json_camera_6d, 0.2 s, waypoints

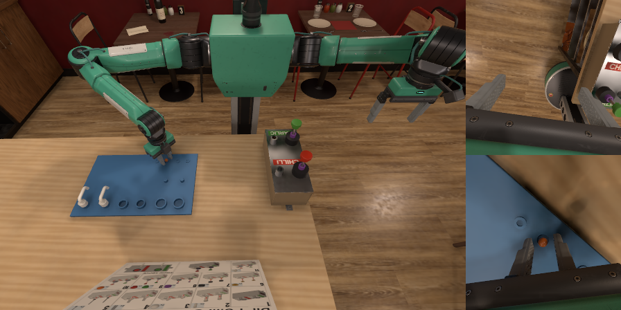R -282 18 919, 1 62 79, 62 -62 48, 30. L 470 -111 642, 1 62 79, -100 0 1, 110. Base. Camera 758, -1 -62 -79
{"right": {"position": [-0.282, 0.018, 0.919], "rotation": [-0.787, -0.482, 0.384, 0.617, -0.622, 0.483], "gripper": 0.030}, "left": {"position": [0.470, -0.111, 0.642], "rotation": [-0.005, 0.788, -0.615, -1.000, 0.001, 0.009], "gripper": 0.110}, "base": [0.000, 0.000, 0.000]}

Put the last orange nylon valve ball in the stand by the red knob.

{"right": {"position": [-0.282, 0.018, 0.919], "rotation": [-0.785, -0.485, 0.386, 0.620, -0.617, 0.485], "gripper": 0.000}, "left": {"position": [0.470, -0.110, 0.642], "rotation": [-0.004, 0.788, -0.616, -1.000, 0.001, 0.009], "gripper": 0.110}, "base": [0.000, 0.000, 0.000]}
